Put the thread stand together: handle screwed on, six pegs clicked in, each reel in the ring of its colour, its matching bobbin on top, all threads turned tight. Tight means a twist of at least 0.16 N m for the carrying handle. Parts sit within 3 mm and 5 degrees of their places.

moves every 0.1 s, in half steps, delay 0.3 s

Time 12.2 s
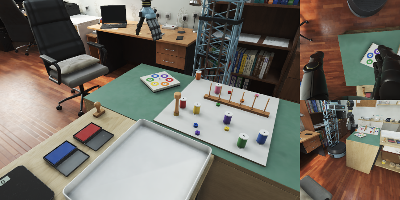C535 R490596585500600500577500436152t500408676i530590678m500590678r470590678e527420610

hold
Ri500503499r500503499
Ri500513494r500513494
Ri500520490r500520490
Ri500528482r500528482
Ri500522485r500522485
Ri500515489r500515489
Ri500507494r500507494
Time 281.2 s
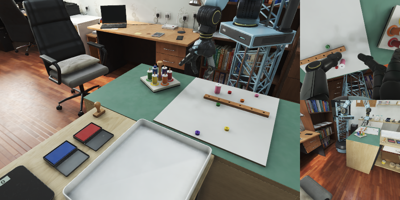C535 R566618477500600500436500577048t500463675i530624657m500534678r470625657e620459527

R559574441498470500500
R538574466498486500500
R517566485498496500500
R505548495
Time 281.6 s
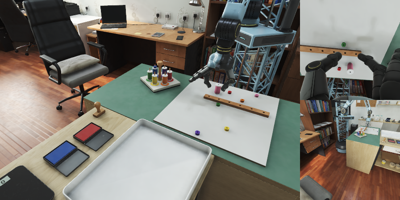C535 R584631459500600501410499544048t500463675i530624657m500534678r470625657e622468514

R500530500
R500514502
R500504502
hold
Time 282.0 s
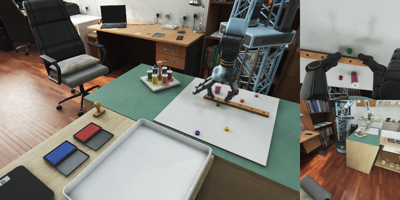C535 R586642456500600500409500542048t500463675i530624657m500534678r470625657e620475507

hold
hold
hold
hold
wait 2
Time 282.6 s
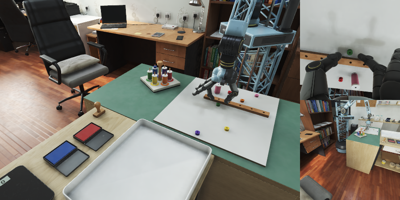C535 R586643456500600500409500542048t500463675i530624657m500534678r470625657e620475507

R502510502t500503500m500497500
R501520504t500506500m500494500
R502524502t500509500m500491500
R500522500t500511500m500489500
R500516500t500511500m500489500
R500512502t500511500m500495500
R500508502t500502500i500499501m500496499r500499501
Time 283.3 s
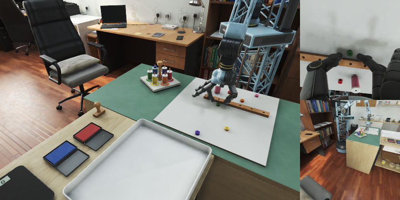C535 R587647457500600500409500542035t500469675i530624657m500527678r470625657e619478505

Ri500500499m500499500r500500499
R500502500t500501500m500497500
Rt500501500i500501499m500499500
Rt500502500i500500499m500497499r500499500
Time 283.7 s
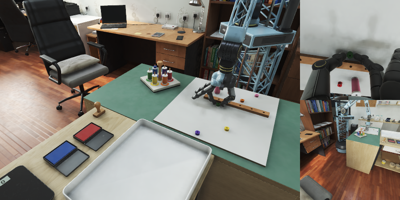C535 R587649457500600500409500542018t500478675i530624658m500520677r470624657e618479504

Ri500499501r500499500
Rt500502500i500498502r500499501
Ri500499501r500501499
Ri500499501
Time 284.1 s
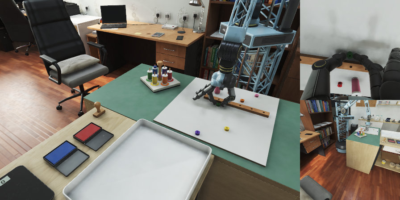C535 R587649457500600500409500542017t500478675i530620661m500518677r470618663e618479505

Rr500501499
R498500500t500502499
R498486502
R497464504
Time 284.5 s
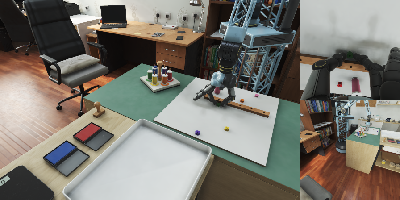C535 R587649457500600500409500542017t500479675i530618663m500518677r470614666e618479505

R488428510500502500500i500499500
R474402520500506500500t500502500
R449396538500516500500
R430408555500524500500i500495503
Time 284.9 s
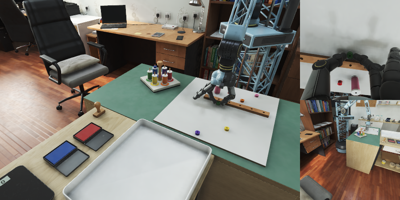C535 R586646457500600500409500542016t500479675i530617663m500518677r470614666e619477506

R411426566502532498500
R402442572502540498500
R397454575500544498500
R395464579500546500500
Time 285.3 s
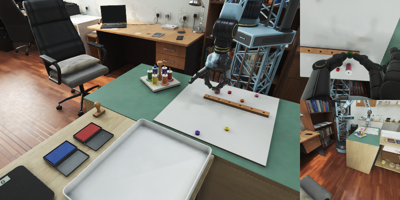C535 R577625464499600499414500551016t500479676i530615664m500518677r470614666e621464519

R394468581502548500500
R396470581502548500500
R395470579502548500500
R393468579500548500500
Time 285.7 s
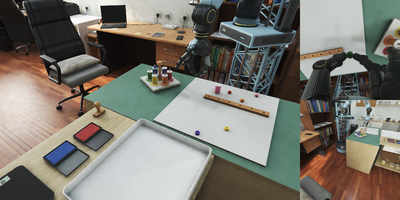C535 R555615480500600499434501575016t500479676i530611667m500518677r470614666e615459529

R395470579500546500500
R394474581502544502500
R394484581502538502500
R395498579500534500500
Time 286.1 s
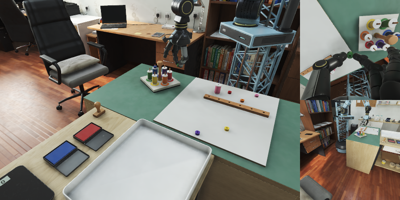C535 R530607499501600500469501595016t500479676i530611667m500518677r470614666e606460535

R404526575500526500500
R418552563502518502500
R448568540502510502500
R474570520
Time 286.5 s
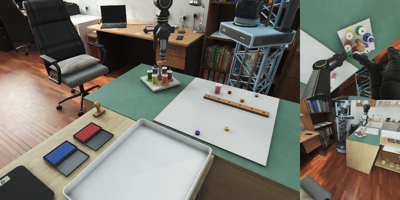C535 R508605516501600500497500600016t500479676i530611667m500518677r470614666e593466537

R491554507
R500534502
R502514500
R502504500
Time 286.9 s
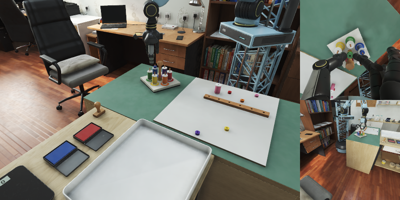C535 R498619524501600501503499600016t500479676i530611667m500518677r470614666e583475536

hold
hold
hold
R500500500
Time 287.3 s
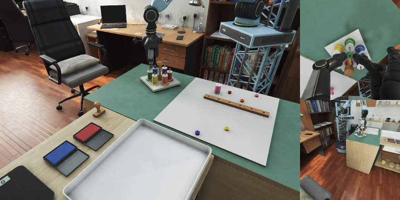C535 R498622524500600500503500600016t500479676i530611667m500518677r470614666e583475535

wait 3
R498500502498500500500
R496502501496500499500
R493502503494500501500
R491504505494500501500
R491504503494500501500
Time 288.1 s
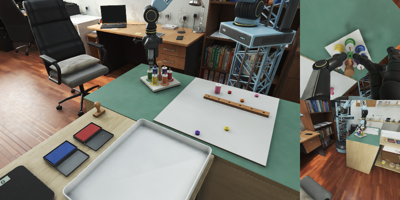C535 R497622524500600499503501600016t500479676i530611667m500518677r470614666e582475536

R491508503496500501500
R494508501
R498508502498500500500
R500506500
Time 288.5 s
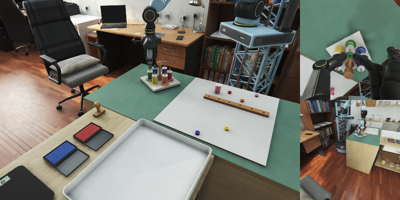C535 R496623524499600495503505600016t500479676i530611667m500518677r470614666e580475539

R500506500
R500506500
R500508500
hold
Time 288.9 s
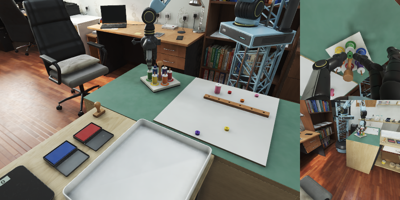C535 R495625524500600495503505600016t500479676i530611667m500518677r470614666e579476539

R502502500
hold
hold
hold
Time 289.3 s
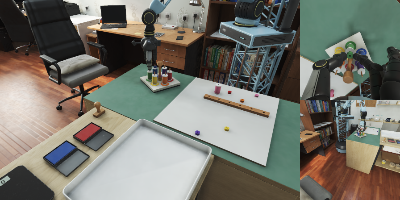C535 R495626524500600495503506600016t500479676i530611667m500518677r470614666e578477539

hold
R500510500
R500518500502500502500
R500520500
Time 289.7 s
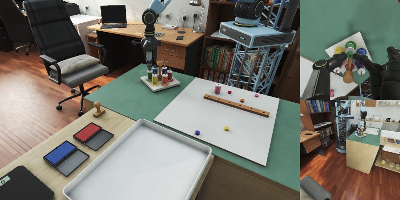C535 R495626524500600494503506600016t500479676i530611667m500518677r470614666e578477539

R500516498
hold
hold
hold
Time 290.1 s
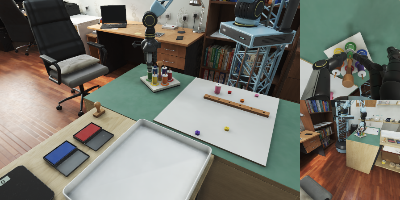C535 R495630524499600495503505600016t500479676i530611667m500518677r470614666e577479538

hold
Rm500498500r500502498
R500500500500502500500t500501500m500499500r500501499
Rt500499500m500501500r500501500
R500500500500500500500
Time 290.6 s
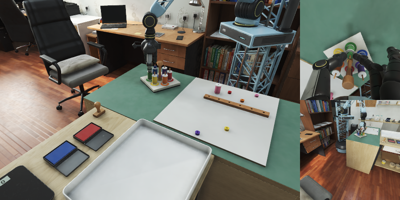C535 R495630524499600495503505600016t500479676i530611667m500519677r470614666e577479538

Rt500498500m500501500
R500496500m500501500r500501499
R500482500t500496500m500503500r500501499
R502464500t500493500i500504497m500507500r500503498
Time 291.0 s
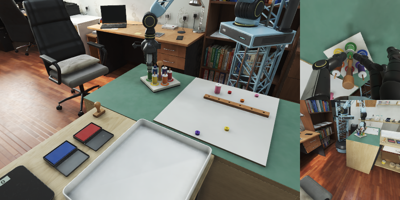C535 R495630524499600495503505600018t500478676i530611667m500520678r470612667e577479538

R508434491t500490500i500509494m500511500r500508494
R518410477500498500500t500488500i500510493m500512500r500509493
R540414446502492498500i500509493r500507494
R560438421502484498500
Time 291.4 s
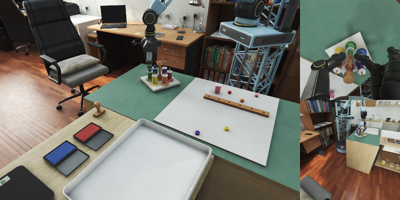C535 R496623523498600495503505600030t500472676i530614665m500526678r470617664e581475539

R572474401502480498500i500504497r500503497
R579498396502476498500
R579518394502474498500r500504496
R579526396500472500500
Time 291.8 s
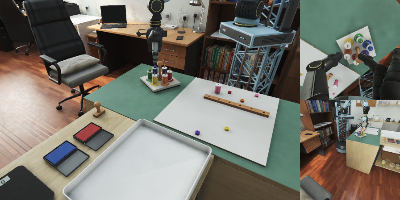C535 R507609508499600496494504600047t500464676i530623658m500534678r470622660e594466536

R579530398500470500500
R579528398500468500500
R577530396502466500500
R579530396500466500500
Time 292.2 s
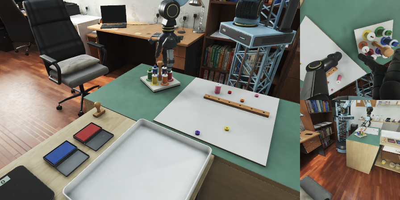C535 R524614486500600497473503596048t500463676i530625657m500534678r470622660e601467527

R579530398500466500500
R579528398500466500500
R577528398500466500500
R579530398500468500500
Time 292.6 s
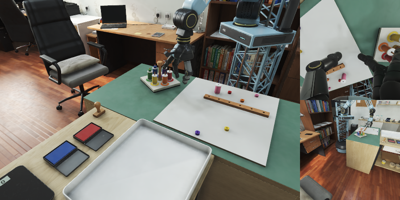C535 R539619467500600498453502588048t500463676i530625657m500534678r470622660e606471520

R577530398500470500500
R579530396500470500500
R577530398500472500500
R578530400500474500500
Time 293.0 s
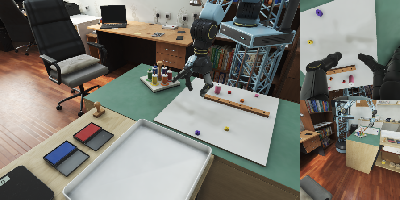C535 R558626443501600499431501572048t500463676i530625657m500534678r470622660e614479507

R576532404500478502500
R568536410500482502500
R555538428498486500500
R539538450498492500500
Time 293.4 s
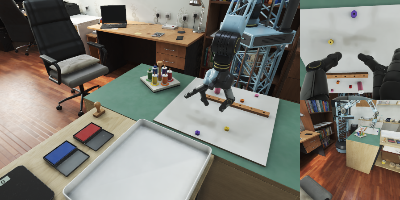C535 R572632424501600500419500559048t500463676i530625657m500534678r470622660e619486498

R519532475
R506524491
R500514500498500500500
hold
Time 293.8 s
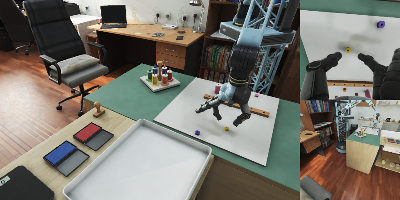C535 R583641410500600501415500552048t500463676i530625657m500534678r470622660e625498489

hold
hold
hold
hold
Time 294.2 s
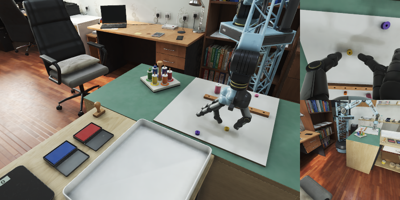C535 R583643409500600500414500552048t500463676i530625657m500534678r470622660e624499488

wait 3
R502508502t500503500m500497500r500503497
R504518503t500507500m500494500
R504524503t500510500m500491500
R502522500t500512500m500489500
R500518500t500512500m500489500
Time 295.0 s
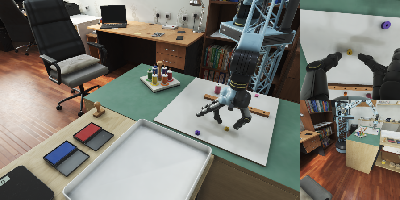C535 R583644410500600500415500552046t500464676i530625657m500533678r470621660e624499488

R500512500t500501500m500499500
R500506500t500503499i500497503m500496499r500501499
R500504500t500502500i500500499m500499500r500504496
Rt500505500i500500499m500496500r500504496
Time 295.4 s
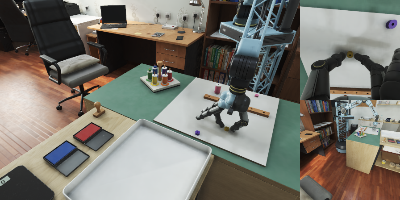C535 R584649410500600500415500552021t500477676i530625657m500521678r470621660e624503486

R498502502i500502498m500497501
Rt500501500m500500501
Rt500502499i500498502m500496499r500502498
Ri500494505r500500499
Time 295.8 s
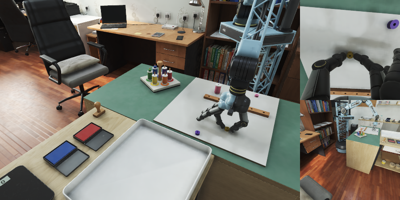C535 R584649410500600500414500552018t500478676i530623658m500520678r470620661e624503486

Rt500503499i500493506m500495498r500499501
Ri500493506m500497499
Ri500493505r500501499
R500500502i500493505
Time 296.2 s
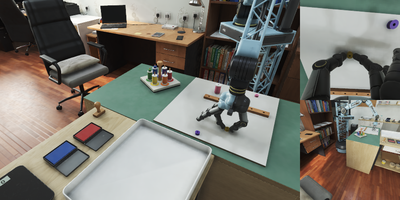C535 R584649410500600500414500552016t500479675i530620660m500518678r470617664e623503487

R497486504i500494504r500499500
R492470511r500497502
R471458540m500497499r500496503
R447456570r500494504
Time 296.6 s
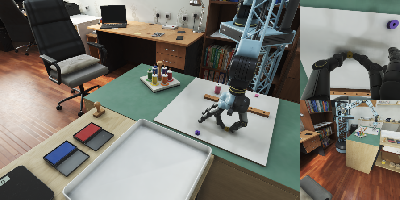C535 R584649410500600500415500552016t500479675i530613666m500518678r470617663e623503487

R429458591
R424464600
R421470602
R421472604
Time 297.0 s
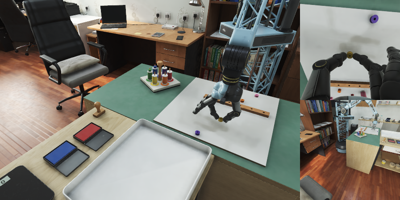C535 R574639422500600500415500552016t500479675i530611667m500518678r470611667e619491495

R421474604
R421474604
R421474604
R421476604
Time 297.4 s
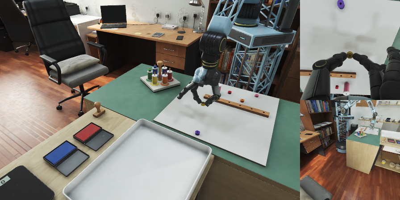C535 R559634441500600499414500552016t500479675i530611667m500518678r470610668e611484504

R421476604
R421476602
R421474602
R421474604
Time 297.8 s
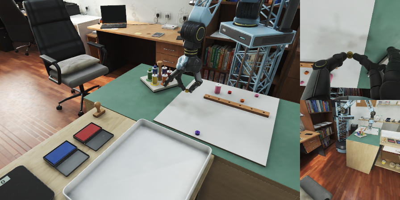C535 R542629463500600500414500552016t500479675i530611667m500518678r470610668e602476516

R419476604
R419478604
R424480600
R429482593
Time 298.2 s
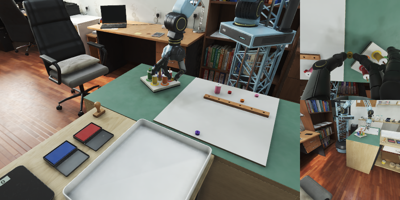C535 R525623485500600500414500552016t500479675i530611667m500518678r470610668e593472528

R440492579
R452502563
R473512538
R489516514
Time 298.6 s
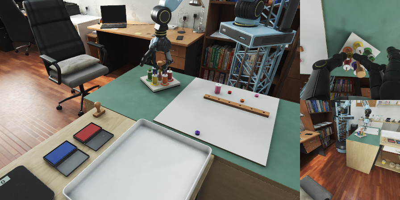C535 R508619507500600500414500552016t500479675i530611667m500518678r470610668e584470542

R498512502
hold
hold
hold
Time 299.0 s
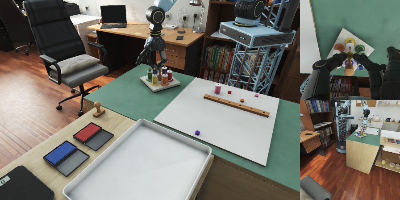C535 R504622512500600500414500552016t500479675i530611667m500518678r470610668e580472544

hold
hold
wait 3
R500500498
R499500496498500500500
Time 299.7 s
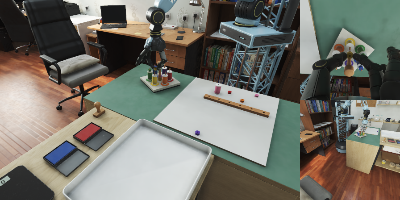C535 R504622512500600500414500552016t500479675i530611667m500518678r470610668e580472544

R495502495498500502500
R493504495498500502500
R495504493498500502500
R497504493
R499504496498500500500
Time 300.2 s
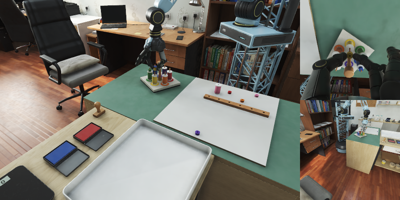C535 R503623511499600499414500552016t500479675i530611667m500518678r470610668e580472544

R498506498498500500500
R500508500
R500508500
R500506500
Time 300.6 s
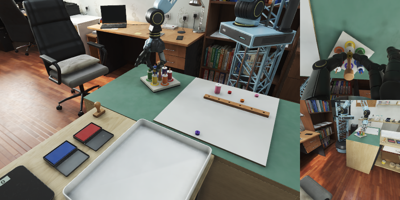C535 R503624510499600498414500552016t500479675i530611667m500518678r470610668e579473544

R500506500
hold
R500502500
hold
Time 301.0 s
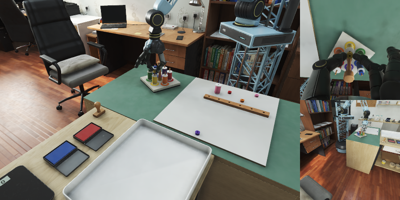C535 R503625510499600498414501552016t500479675i530611667m500518678r470610668e578474543

hold
hold
R500510500
R500518500
